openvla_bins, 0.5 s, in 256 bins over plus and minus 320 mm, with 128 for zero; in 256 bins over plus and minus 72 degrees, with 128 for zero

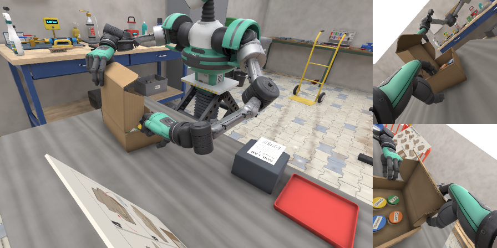R -291 -146 692, -11 98 15, -2 15 -99, 53, tips 13 11 124, 23 80 125, 6 79 124, -10 40 64, -21 40 57. L -108 36 633, -50 48 72, 54 82 -17, 60, tips 16 -10 124, 24 -85 125, 6 -85 125, -10 -40 66, -21 -39 60. Base. Camera 409, 7 -87 -49

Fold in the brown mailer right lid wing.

141 127 142 119 132 129 108 127 125 129 128 128 128 128 128 129 128 128 126 128 128 127 128 128 128 128 128 128 124 128 128 128 128 128 128 128 128 128 128 128 128 128 128 128 128 128 128
